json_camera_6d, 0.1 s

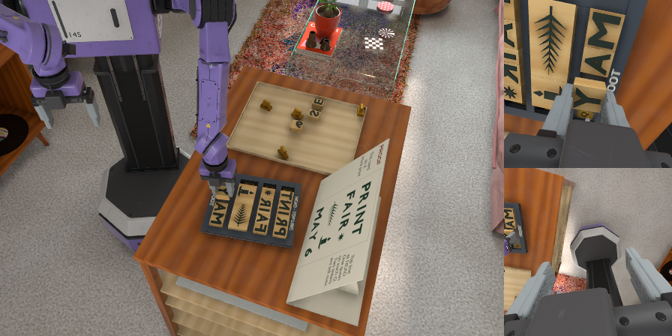R -408 -110 1017, -1 61 79, -100 6 -6, 94. L -85 65 1318, 9 62 78, -98 -10 19, 39. Base. Camera 1156, 1 -61 -79
{"right": {"position": [-0.408, -0.110, 1.017], "rotation": [0.081, 0.790, -0.607, -0.997, 0.057, -0.058], "gripper": 0.094}, "left": {"position": [-0.085, 0.065, 1.318], "rotation": [-0.196, 0.779, -0.596, -0.976, -0.098, 0.193], "gripper": 0.039}, "base": [0.000, 0.000, 0.000]}

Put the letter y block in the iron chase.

{"right": {"position": [-0.408, -0.109, 1.017], "rotation": [0.081, 0.790, -0.607, -0.997, 0.057, -0.058], "gripper": 0.094}, "left": {"position": [-0.086, 0.071, 1.329], "rotation": [-0.194, 0.779, -0.596, -0.977, -0.096, 0.192], "gripper": 0.029}, "base": [0.000, 0.000, 0.000]}
